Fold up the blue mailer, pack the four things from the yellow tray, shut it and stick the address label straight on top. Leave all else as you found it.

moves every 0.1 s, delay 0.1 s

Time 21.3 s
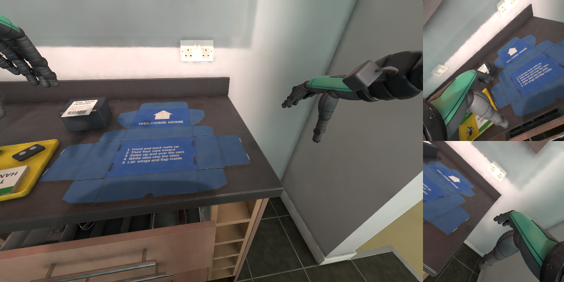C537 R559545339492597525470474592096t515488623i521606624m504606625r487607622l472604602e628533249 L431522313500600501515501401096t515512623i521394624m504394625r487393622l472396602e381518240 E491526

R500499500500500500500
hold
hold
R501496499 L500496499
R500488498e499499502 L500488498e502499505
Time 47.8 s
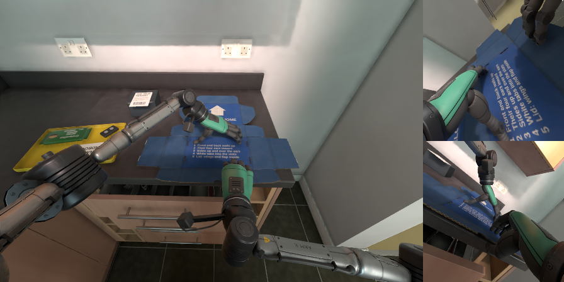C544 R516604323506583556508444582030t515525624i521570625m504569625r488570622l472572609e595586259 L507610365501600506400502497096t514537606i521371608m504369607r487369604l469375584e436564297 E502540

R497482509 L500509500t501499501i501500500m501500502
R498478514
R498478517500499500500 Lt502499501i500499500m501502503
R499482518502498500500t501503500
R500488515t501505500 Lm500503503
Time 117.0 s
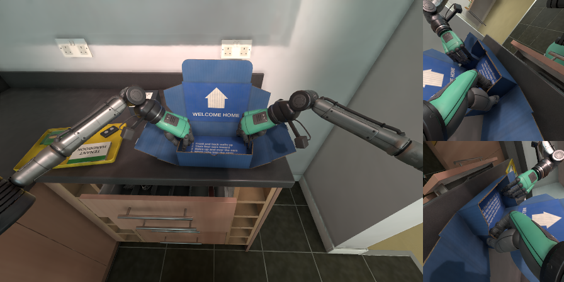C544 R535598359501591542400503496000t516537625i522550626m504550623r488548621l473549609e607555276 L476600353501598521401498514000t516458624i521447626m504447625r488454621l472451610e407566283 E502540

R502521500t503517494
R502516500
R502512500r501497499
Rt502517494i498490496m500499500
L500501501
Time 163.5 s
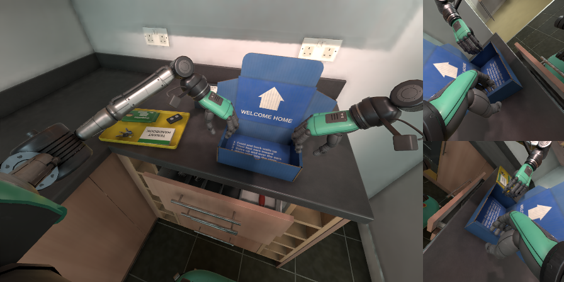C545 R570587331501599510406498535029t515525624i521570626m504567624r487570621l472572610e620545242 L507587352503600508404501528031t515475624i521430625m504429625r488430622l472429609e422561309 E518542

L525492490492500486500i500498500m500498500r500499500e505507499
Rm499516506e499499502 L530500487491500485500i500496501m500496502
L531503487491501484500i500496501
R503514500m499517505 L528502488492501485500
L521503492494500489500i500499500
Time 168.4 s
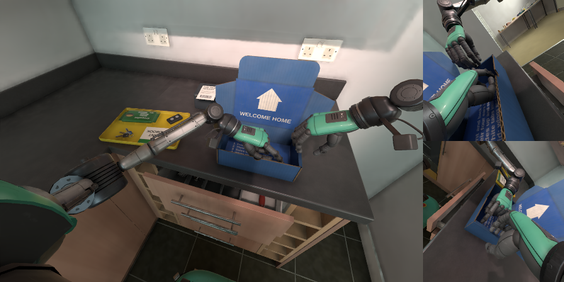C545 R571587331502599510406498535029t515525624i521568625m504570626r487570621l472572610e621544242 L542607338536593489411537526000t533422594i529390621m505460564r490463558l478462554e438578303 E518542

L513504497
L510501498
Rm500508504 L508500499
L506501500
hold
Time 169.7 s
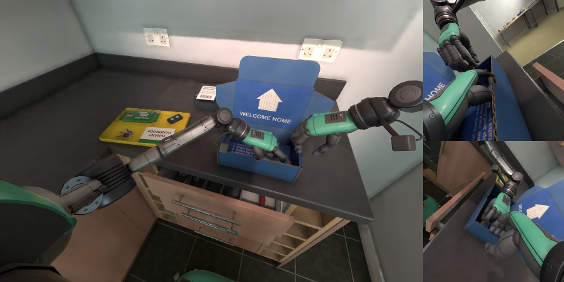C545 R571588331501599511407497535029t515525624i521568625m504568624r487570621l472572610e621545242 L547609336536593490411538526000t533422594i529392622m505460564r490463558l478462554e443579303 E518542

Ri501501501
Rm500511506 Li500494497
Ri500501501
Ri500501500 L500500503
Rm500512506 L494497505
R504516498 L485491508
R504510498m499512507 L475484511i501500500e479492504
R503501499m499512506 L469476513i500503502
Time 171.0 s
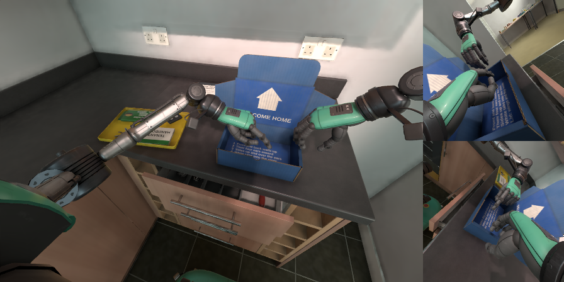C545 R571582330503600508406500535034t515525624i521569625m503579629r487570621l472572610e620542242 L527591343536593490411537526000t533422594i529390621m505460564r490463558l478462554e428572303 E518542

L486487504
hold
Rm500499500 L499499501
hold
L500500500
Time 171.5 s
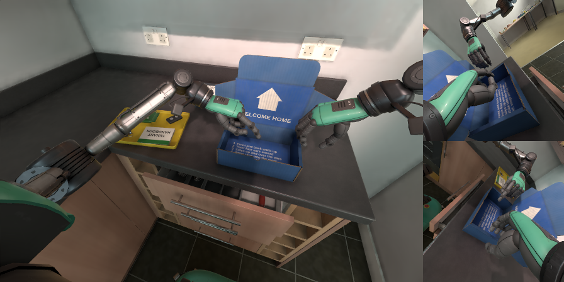C545 R571580330503600508406500535030t515525624i521569625m504570626r487570621l472572610e620542243 L520585345536593490411537526000t533422594i529390621m505460564r490463558l478462554e424570304 E518542

L499500500
R503498499501502501500 L492496502
R507496499501506502500 L482490504500499500500
R512493497502511503500 L467485508499496501500
R515491496502516504500e510494478 L456483511499492501500e468486490
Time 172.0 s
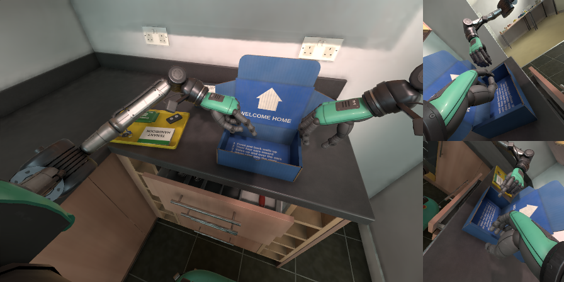C545 R572579330502600509408498540030t515525624i521569625m504570626r487570621l472572610e621542241 L516582346536593490411537525000t533422594i529390621m505460564r490463558l478462554e422569303 E518542

R517490495503518505500e510493474 L453487513499487502500
R518489495503519505500 L456492514498482503500
R518489495503519505500 L459496514498480504500
R519490495502519505500 L460496515498480504500
R519490496502518505500 L460496515498480504500
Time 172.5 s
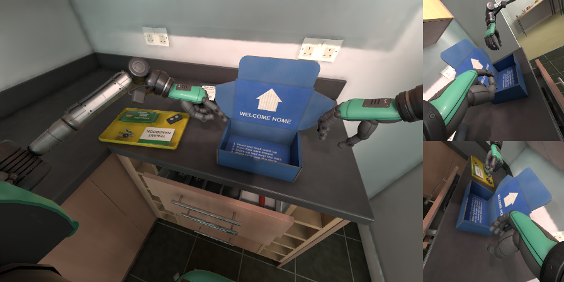C545 R581574328497599514426488567030t515525624i521569625m504570626r487570621l472572610e626539229 L493578353533594497406533499000t533422594i529390621m505460564r490463558l478462554e405562296 E518542

R518489496503518506500 L460496515498479504500
R518489495503518505500 L460497515499479504500
R518490495503519505500 L459496515499480504500
R518490495503519505500 L459496515498480503500
R517490496503518505500 L460496515498480503500
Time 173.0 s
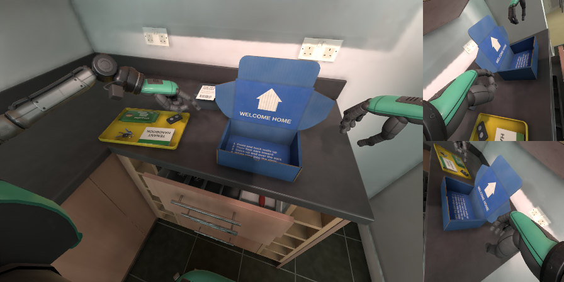C545 R591568326493598521453479586030t515525624i521569625m504570626r487570621l472572610e628537216 L473575361527596506410527465000t533422594i529390621m505460564r490463558l478462554e391551286 E518542

R514491497502514504500 L460497515498480504500
R510494498501510503500 L460496515499480504500
R506496499 L460496515499479504500
R502499499500502500500 L460496514498479504500
L460497515498480504500e496471489
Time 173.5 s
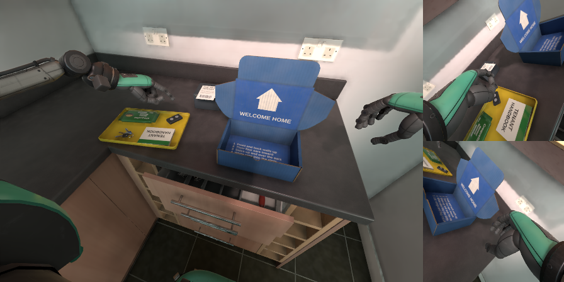C545 R596565325492597525471474592030t515525624i521569625m504570626r487570621l472572610e628535210 L452574369518598511428521434000t533422594i529390621m505460564r490463558l478462554e383533278 E518542

R500500500500500500500 L460496515499480504500
L460496515499480504500
L461496515498480504500
L468497512498484504500
L477498509499488503500
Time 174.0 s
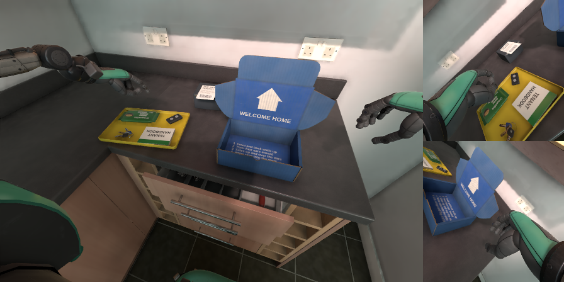C545 R596565324492597525471474592030t515525624i521569625m504570626r487570621l472572610e628535209 L432571377509599512454515413000t533422594i529390621m505460564r490463558l478462554e382521274 E518542

L488499505
hold
L499500500
hold
L500499499500499500500
hold
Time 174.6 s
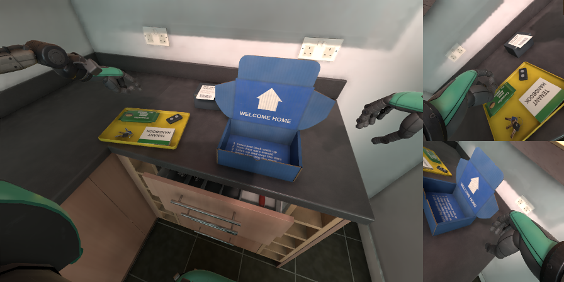C545 R596565324492597525471474592030t515525624i521569625m504570626r487570621l472572610e628535209 L428571379506599513460514409000t533422594i529390621m505460564r490463558l478462554e383520274 E518542

L500500500
hold
hold
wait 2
L500499498
L499498497
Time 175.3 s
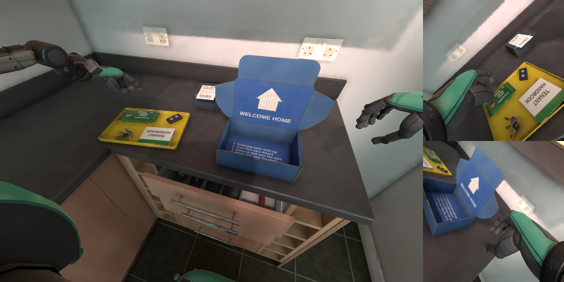C545 R596565324492597525471474592030t515525624i521569625m504570626r487570621l472572610e628535209 L428571379506599513461514409000t533422594i529390621m505460564r490463558l478462554e383519274 E518542

hold
hold
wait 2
Lt500505507m500501504
Lt497524522i498502502m500502519r500500501
Lt491558531i496503502m500477550r500500502l501500501
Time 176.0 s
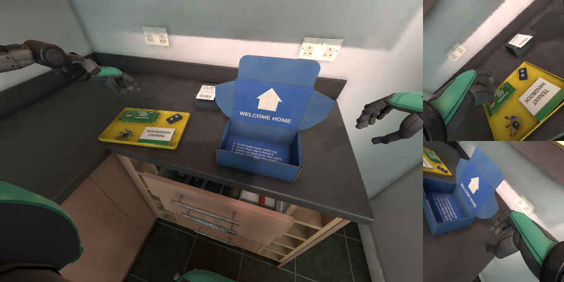C545 R596565324492597525471474592030t515525624i521569625m504570626r487570621l472572610e628535209 L427571378506599513461514409000t533423596i529390621m505460565r490463558l478462554e383518273 E518542

Lt487569523i496504503m500445555r500499505l501500502
Lt486562506m501436536l501499504
Lt490538496m501461511
Lm501481500
Lr500499501
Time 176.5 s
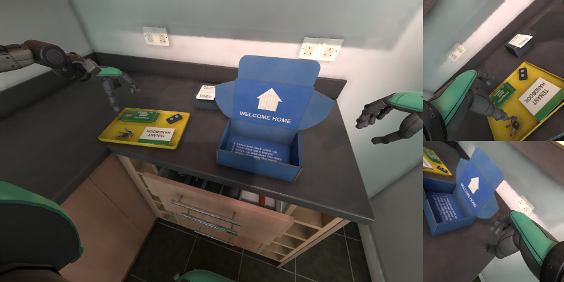C545 R596565324492597525471474592030t515525624i521569625m504570626r487570621l472572610e628535209 L427571378506599513461514409092t517505625i524394624m506401626r490462563l479462558e383518273 E518542

Lm500495499r500499501l500499501
Lr500499501
Lr500499501
Lr500499501
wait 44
E513497
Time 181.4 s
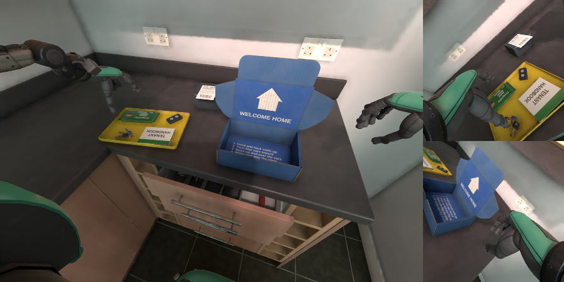C545 R596565324492597525471474592030t515525624i521569625m504570626r487570621l472572610e628535209 L427571378506599513461514409096t515512623i524394624m506394626r490460566l479461559e383518273 E518542

E539491
E566485
E579482
E568485
hold
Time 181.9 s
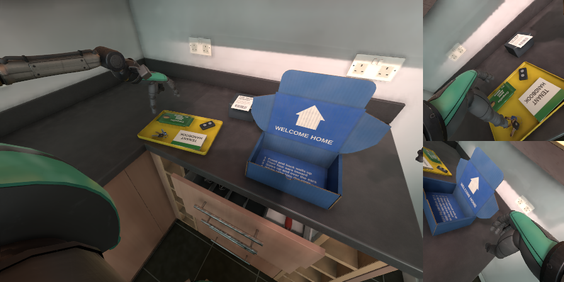C541 R616566298499597526495474596030t515525624i521569625m504570626r487570621l472572610e619536179 L465572391509599511440514421096t515512623i524394624m506394626r490460566l479461559e397519300 E532539

hold
hold
hold
hold
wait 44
Le498510500
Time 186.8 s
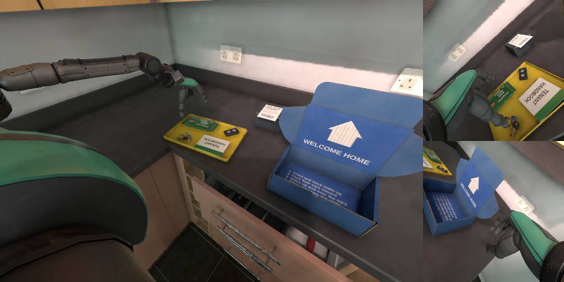C540 R623567285501597526505474596030t515525624i521569625m504570626r487570621l472572610e613536166 L483573394510599510432514428096t515512623i524394624m506394626r490460566l479461559e405520310 E538537

L501500500e498519502
Le498517501
L501499500e499512501
L501500499500501501500e500511502
Le500509502
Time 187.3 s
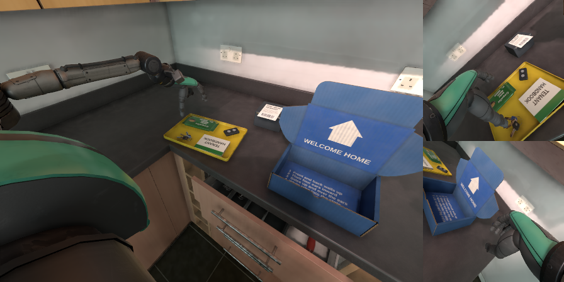C540 R623566285501597526505474596030t515525624i521569625m504570626r487570621l472572610e613536166 L483572394510599510432514428096t515512623i524394624m506394626r490460566l479461559e404525311 E538537

hold
L500500500e499506501
Le499507501
hold
L500499500
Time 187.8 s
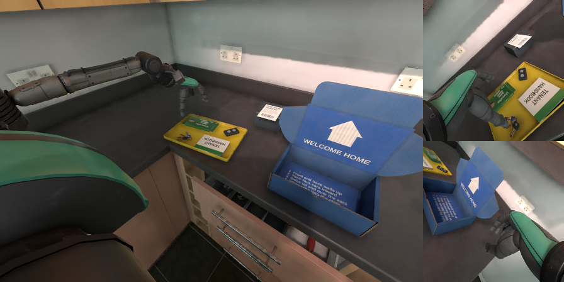C540 R623567285501597526505474596030t515525624i521569625m504570626r487570621l472572610e613536166 L483572394509599510432514428096t515512623i524394624m506394625r490460566l479461559e404529311 E538537

Re499500500 Le500504500
hold
L501499500
hold
hold
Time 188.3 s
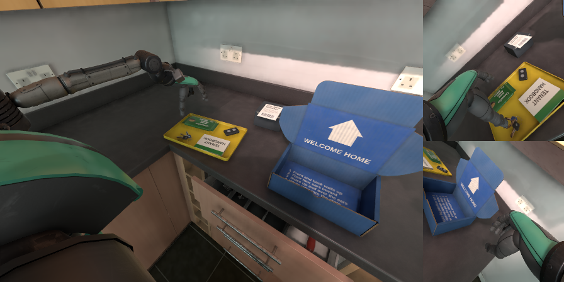C540 R623566285501597526505474596030t515525624i521569625m504570626r487570621l472572610e613536166 L483572394509599510432513428096t515512623i524394624m506394625r490460566l479461559e404530311 E538537

hold
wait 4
L500503503500499500500t500491502i500508501m500505500
L500508507499497501500
L501513512498495502500t500493501i500507501m500505500
L501516516497493502500m500505500
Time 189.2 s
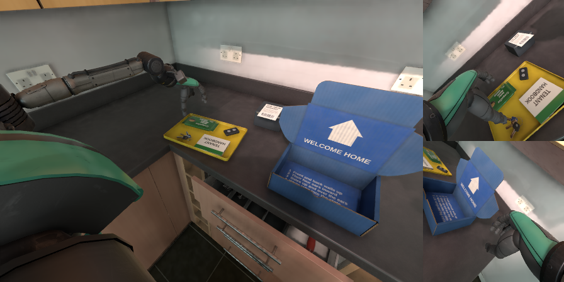C540 R623566285501597526505474596030t515525624i521569625m504570626r487570621l472572610e613536166 L483574395508599509434512426089t515504625i524402625m506398625r490460566l479461559e405531312 E538537

L502520519497492502500m500505500
L502523521497491503500t500497501i500501500m500501500
L502525522497491503500t500490501i499505500m500503500r500500498l500500498
L501525522497490503500t500501500i500499500m500501500r500500501l500500501
L501522520497491503500t500503499l500500501
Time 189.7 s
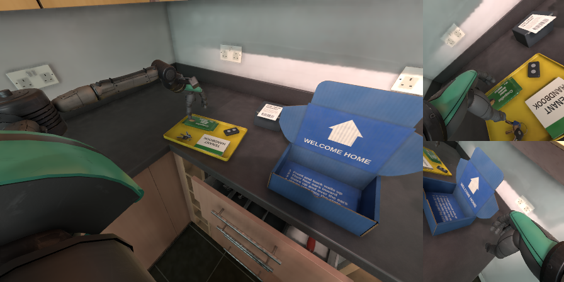C540 R623566285501597526505474596030t515525624i521569625m504570626r487570621l472572610e613536166 L484585405503600504445505417077t515497625i524407626m506403625r490460565l479461558e412537319 E538537

L501518517498493503500t500505499
L501514513499495502500
L501511509499495501500t500501500
L500506505
hold
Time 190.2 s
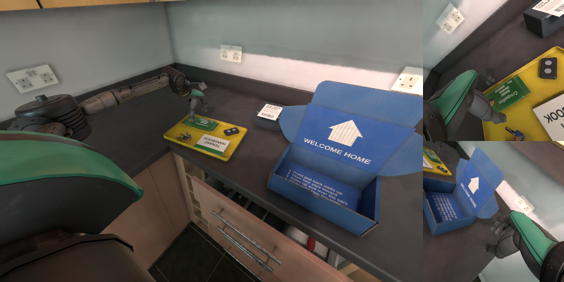C540 R623566285501597526505474596030t515525624i521569625m504570626r487570621l472572610e613536166 L484593413500600500454500411084t515503624i524403626m506404625r490460566l478461560e421543324 E538537

hold
hold
L500504501498501501500
L501510503496501502500
L502515503494501503500
L502518503493501504500
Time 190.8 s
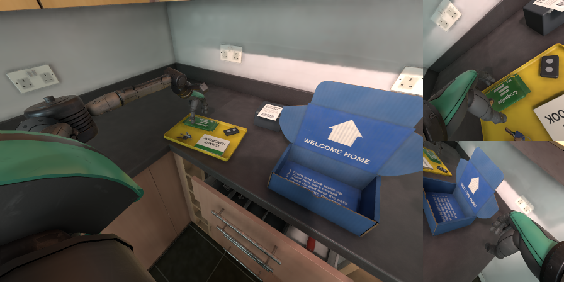C540 R623566285501597526505474596030t515525624i521569625m504570626r487570621l472572610e613536166 L484596414498600496454496411084t515503625i524403626m506404625r490460566l478461560e423544326 E538537

L501518502495501503500
L499515500
L495508494
R499500500 L492507488i500499499
L494503491
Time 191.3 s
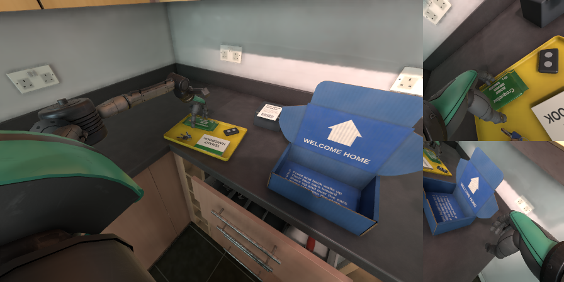C540 R623566285501597526505474596030t515525624i521569625m504570626r487570621l472572610e613536167 L483602413495600492453491412086t515503625i524401625m506403625r490460566l478461560e427547328 E538537

L498496498
L501498502502500499500i499501500
L502501503505500498500
L502504502506500497500
L501505502506500496500
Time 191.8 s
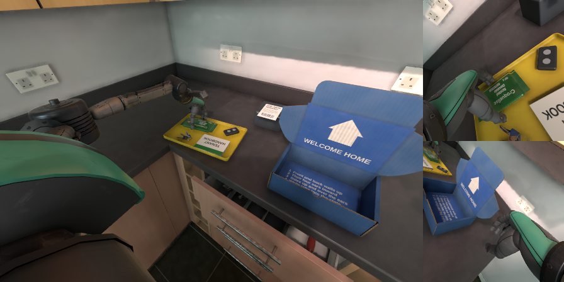C540 R623566285501597526505474596030t515525624i521569625m504570626r487570621l472572610e613536166 L483602412497600496453495412085t515503625i523403625m506403625r490460566l478461560e423546326 E538537

L500508502
L500510500
L501507500
Lm500499500
Li501500500
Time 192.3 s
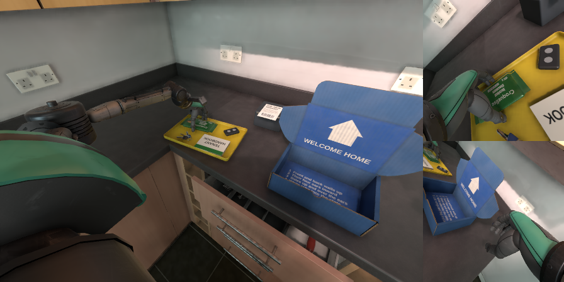C540 R623566285501597526505474596030t515525624i521569625m504570626r487570621l472572610e613536166 L484605413500600500453500412084t515503625i523403625m506404625r490460566l478461560e422546325 E538537

Lm501498500
L500503500
L500502500t500496500i500507500m501505500
L500500500m500505500
L501499500t500496500i500507500m500505500
Lt500496500i500507501m500505501
L500499500t500501500i500502501m500505501
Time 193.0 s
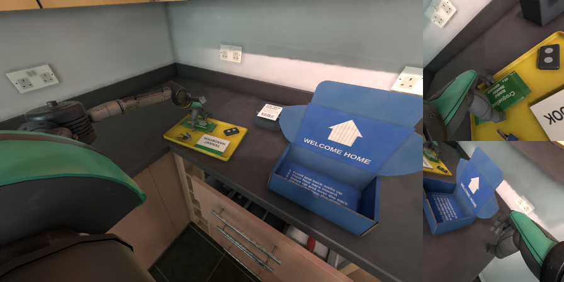C540 R623566285501597526505474596030t515525624i521569625m504570626r487570621l472572610e613536166 L484605413500600500453500412075t515499625i524410625m506408625r490460566l478461560e422546325 E538537

Lm500505500
L500500500i500499500m500505500
Lt500498501m500500499
Lt500492501i499501500m500501500r500500499l500500499
Lt500487501i499504500m500503500r500500497l501500497
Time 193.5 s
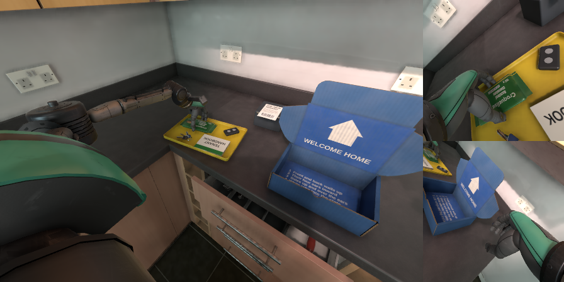C540 R623566285501597526505474596030t515525624i521569625m504570626r487570621l472572610e613536166 L484605413500600500453500412075t515501625i524410626m506413625r490460566l478461560e422547325 E538537

L500497500t500487500i499505500m500505500
L500491500t500489500i500505500m500506499r500500497l501500497
L500482500t500490500m500507499r500500497
L500473500l500500498
L500471500r500500497l500500498
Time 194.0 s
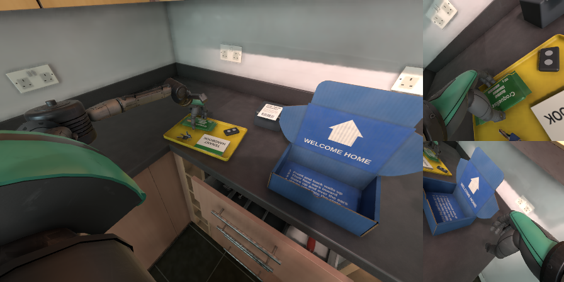C540 R623566285501597526505474596030t515525624i521569625m504570626r487570621l472572610e613536166 L484602413500600500453500412071t515498625i524411626m506412625r491460562l479461556e422546325 E538537

L500475500
L500484500r499500497l500499498
L500493500
L500498500
Lr500499498l500499498
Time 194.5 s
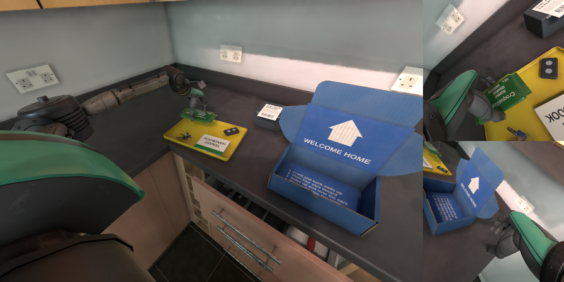C540 R623566285501597526505474596030t515525624i521569625m504570626r487570621l472572610e613536166 L484592413500600500453500412071t515498625i524411626m506412625r490460558l479460553e421543325 E538537

hold
L501499499
L506497493r500498499
L514493484501501500500
L523488472501502500500
